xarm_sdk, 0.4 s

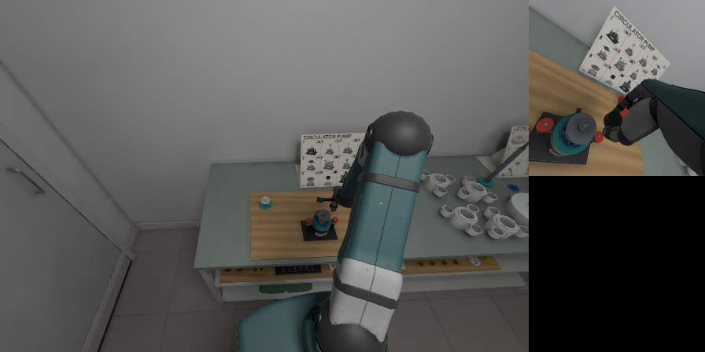R 508 -231 966, 0 0 -100, 88 -48 0, 15, tips 15 27 124, 16 68 125, 6 45 63. Camera 18 159 1739, 67 -12 -73, -18 -98 0
arm.set_servo_cartesian([508.0, -231.0, 965.7, 180.0, 0.2, 61.2])
arm.set_gripper_position(131)
arm.move_thumb(15.2, 26.5, 123.9)
arm.move_index(15.7, 68.0, 125.1)
arm.move_middle(6.5, 44.7, 63.0)

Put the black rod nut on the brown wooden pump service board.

arm.set_servo_cartesian([509.7, -322.5, 963.0, 180.1, 0.0, 52.9])
arm.set_gripper_position(3)
arm.move_thumb(16.0, 36.5, 121.6)
arm.move_index(16.7, 59.0, 123.0)
arm.move_middle(6.5, 44.8, 63.0)
